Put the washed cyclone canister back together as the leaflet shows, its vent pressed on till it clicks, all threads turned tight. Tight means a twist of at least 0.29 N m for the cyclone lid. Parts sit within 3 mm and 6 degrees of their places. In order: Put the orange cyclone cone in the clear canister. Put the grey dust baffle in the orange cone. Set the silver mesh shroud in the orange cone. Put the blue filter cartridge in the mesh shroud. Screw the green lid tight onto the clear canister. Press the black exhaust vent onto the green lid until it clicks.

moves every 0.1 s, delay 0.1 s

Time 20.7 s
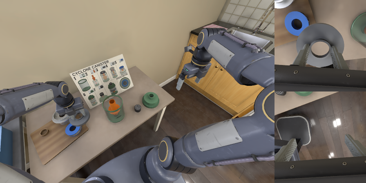C550 R564600347500600500592500540110e563533269 L421639327500600500592500540048e420539262

L545484527e514504519
L546486528
L545488528
L546490528
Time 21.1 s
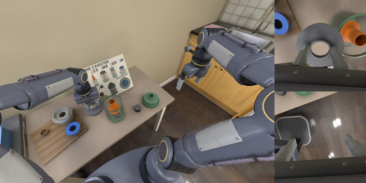C550 R564600347500600500592500540110e562533269 L443632341500600500592500540048e428541271

L544495526
L540500523
L524508514
L510513506
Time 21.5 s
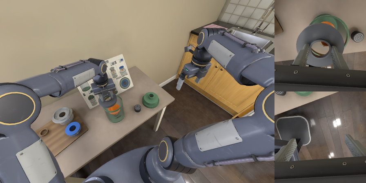C550 R564601347500600500592500540110e562533269 L458632351500600500592500540048e436546281

L501509500
L499503498501500500500
hold
hold
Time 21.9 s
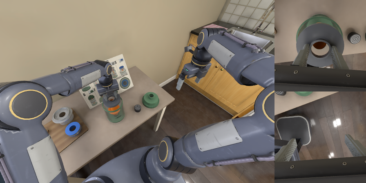C550 R564601347500600500592500540110e562533269 L459635351500600501592500540048e437547282

hold
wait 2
L499500498
hold
L499499499
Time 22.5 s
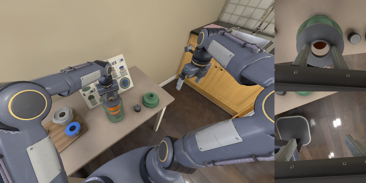C550 R564601347500600500592500540110e562533269 L459635351500600501592500540048e437547282

hold
hold
L499507499
L499514499
L499515498
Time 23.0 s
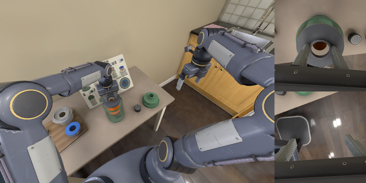C550 R564601347500600500592500540110e562533269 L459638351500600501592500540048e437547283

L499513498
L499515499
L499520499
L499528499
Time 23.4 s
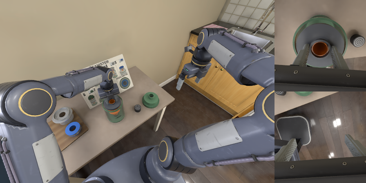C550 R564601347500600500592500540110e562533269 L459646351500600501592500540048e437550285

L499534498
L500534499
L500528499500500499500
L500521499
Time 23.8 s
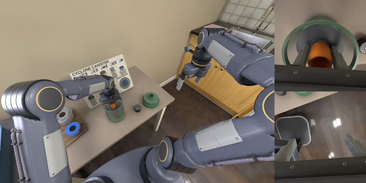C550 R564601347500600500592500540110e562533269 L459660351500600501592500540048e438555291

L499514499
hold
hold
L500500499500500500516
hold
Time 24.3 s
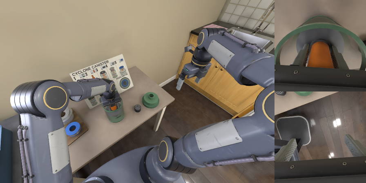C550 R564601347500600500592500540110e562533269 L459663351500600501592499540048e438556293

hold
hold
hold
hold
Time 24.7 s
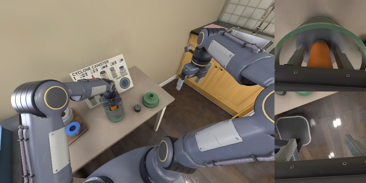C550 R564601347500600500592500540110e562533269 L459664351500600501592500540064e438556293

L499498499
L500489499
L500477499
L500461498
L499451498
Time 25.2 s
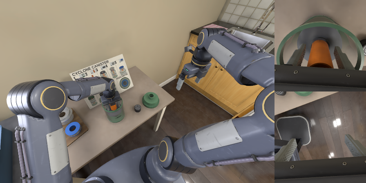C550 R564601347500600500592500540110e562533269 L459657351500600501592499540064e438553289

L495447498
L489451498500500500507
L472467496
L455486494500500500513
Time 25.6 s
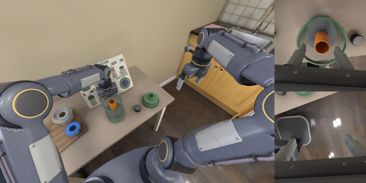C550 R564601347500600500592500540110e562533269 L453635351500600501592499540064e434546280

L446498493
L445502493499500500519
L446504493
L445505494500500501506
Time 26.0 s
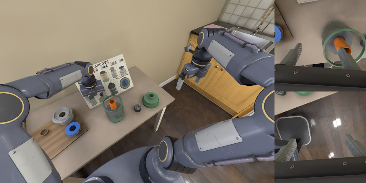C550 R564601347500600500592500540110e562533269 L433635348501600500592499540083e424546276

L446507493
L446508493500499500506
L447509494
L447511494500500500505
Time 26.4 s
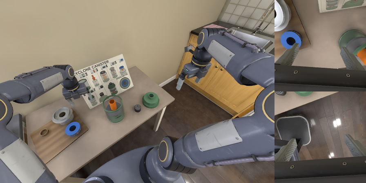C550 R565600347500600500592500540110e563533269 L410638346501600500591499541095e415548275

L448514493
L447516493500500500506
L449519494
L451521494500500501504
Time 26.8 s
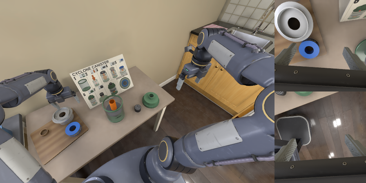C550 R565600347500600500592500540110e563533269 L388645343501600500592499540106e406554276

L457523495
L463525495
L478523497
L492518498
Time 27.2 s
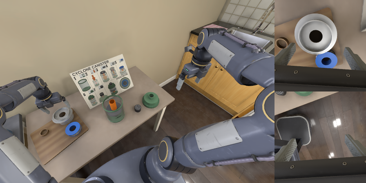C550 R565600347500600500592500540110e563533269 L370655341500600499592500540110e399562278

L499510499
hold
hold
hold
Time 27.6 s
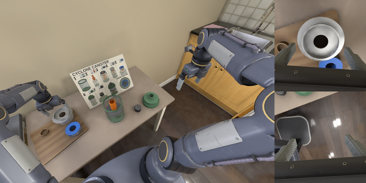C550 R565600347500600500592500540110e563533269 L369659341500600500592500540110e398563279

hold
hold
L501499499
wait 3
L501510500
L501519501
L500522500
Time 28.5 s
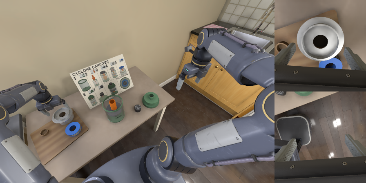C550 R565600347500600500592500540110e563533269 L370662342500600500592500540110e398565281

L500519500
L500511499501500500500
hold
hold
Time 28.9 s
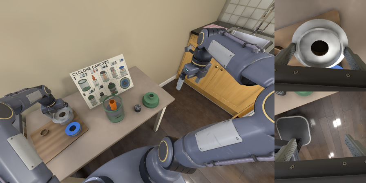C550 R565600347500600500592500540110e563533269 L370669342500600500592500540110e397567282

L501499499500500500483
hold
hold
hold
hold
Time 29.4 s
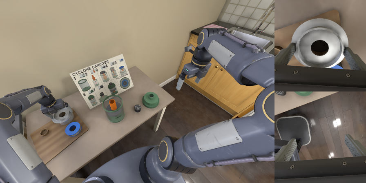C550 R565600347500600500592500540110e563533269 L370669342500600500592500540106e397567282

L500499500
hold
L500499499500500500492
hold
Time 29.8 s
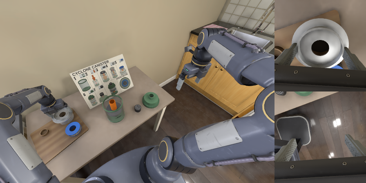C550 R565600347500600500592500540110e563533269 L370669342500600500592500540100e397567282

L500499499
hold
L500497499
L501488499
L504476500
L514464501
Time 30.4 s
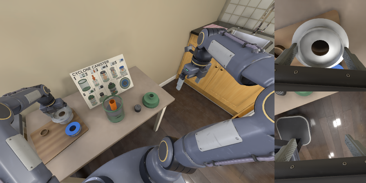C550 R565600347500600500592500540110e563533269 L371662342500600500591500540100e398565281

L525456502
L535456502
L540460502
L542462503
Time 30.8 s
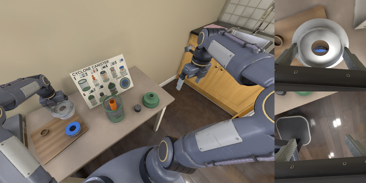C550 R565600347500600500592500540110e563533269 L386644344500600500591500540100e406554276

L543463504
L544464504
L545464504
L545467503
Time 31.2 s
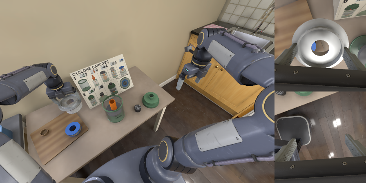C550 R565600347500600500592500540110e563533269 L405629346500600500591500540100e414547272

L546469504
L548472504
L550475504
L553479504
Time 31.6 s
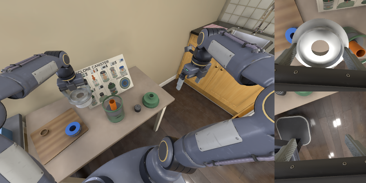C550 R565600347500600500592500540110e563533269 L426618348500600500591500540100e423543271

L553485504
L554493505
L554501504
L551510504
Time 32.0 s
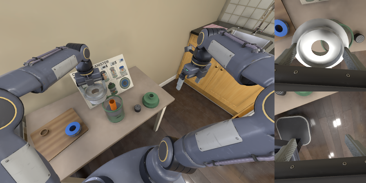C550 R564601347500600500592500540110e562533269 L447615350500600500591500540100e432542274

L543517503e514506514
L526520501e507506511
L511519500e503505507
L501511499e501503503
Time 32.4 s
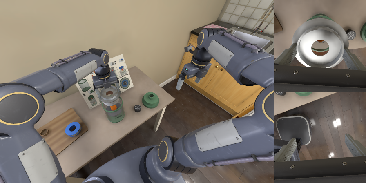C550 R564601347500600500592500540110e562533269 L459624351500600500591500540100e436545279

hold
hold
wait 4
L498499498
hold
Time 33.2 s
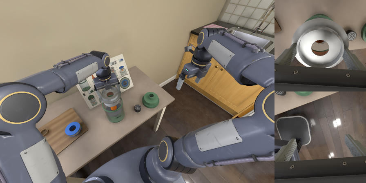C550 R564600347500600500592500540110e562533269 L459624351500600500592500540100e436545279

hold
hold
L500507499
L500517499
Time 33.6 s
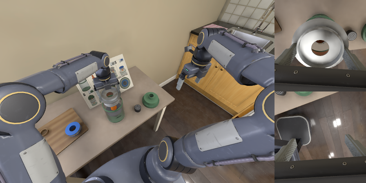C550 R564600347500600500592500540110e562533269 L459625351500600500592500540100e436545279

L499527498
L499530499
L499527499
L500521498
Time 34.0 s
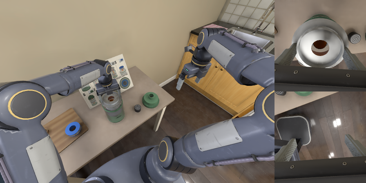C550 R564600347500600500592500540110e562533269 L459639351500600500592500540100e436548283

L500514498
L500512499
L499510499
L499508499
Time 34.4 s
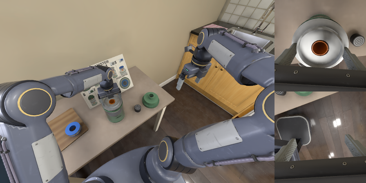C550 R564600347500600500592500540110e562533269 L459644351500600500592500540100e437549285

L500504498
hold
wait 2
L500501499500500499510
hold
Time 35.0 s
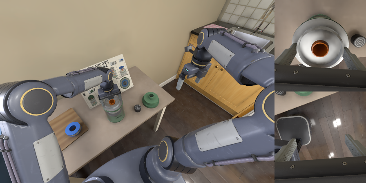C550 R564600347500600500592500540110e562533269 L459645351500600500591500540100e437550285

hold
hold
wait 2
L500494499
L499484499
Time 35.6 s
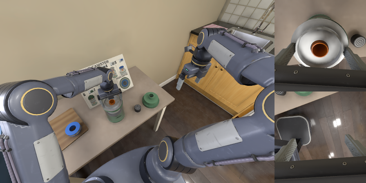C550 R564600347500600500592500540110e562533269 L459644351500600500591500540110e437550285

L493474496
L482467490
L469473484
L457486480
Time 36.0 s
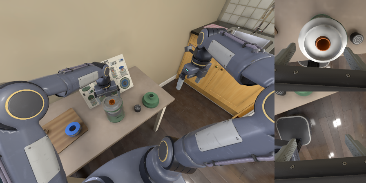C550 R564600347500600500592500540110e562533269 L454634349501600500592499540110e432545278

L450497478
L450503478
L451507478500500501500
L452511478
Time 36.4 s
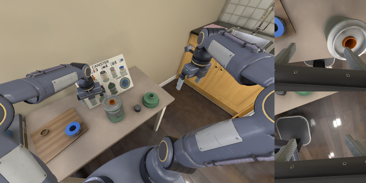C550 R564600347500600500592500540110e563533269 L434633340501600500592499540110e422541268

L453515478
L454520479
L457525480
L460529481
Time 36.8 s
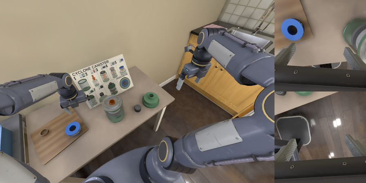C550 R565600347500600500592500540110e563533269 L414641331501600500592499540110e415542264

L463533483
L465538484
L470540486
L475540488
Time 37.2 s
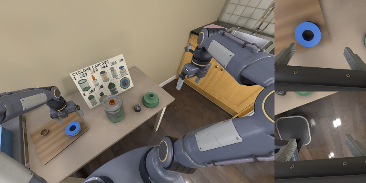C550 R565600347500600500592500540110e563533269 L398656324501600500592499540110e408547267

L483535491
L491527495
L498515498
L500505499
